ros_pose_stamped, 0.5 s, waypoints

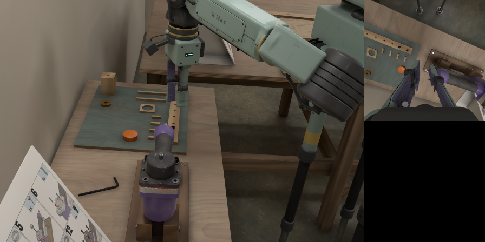R 573 -73 186, 0 0 -100, -1 100 0, 21. Camera 898 758 666, -32 -79 -52, -94 34 6
pose: {position: {x: 0.5728, y: -0.0727, z: 0.1861}, orientation: {x: -0.004, y: 1.000, z: 0.002, w: 0.001}}
gripper: {position: 0.0209}

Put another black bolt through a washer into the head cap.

pose: {position: {x: 0.5480, y: -0.1442, z: 0.1065}, orientation: {x: -0.004, y: 1.000, z: -0.002, w: 0.000}}
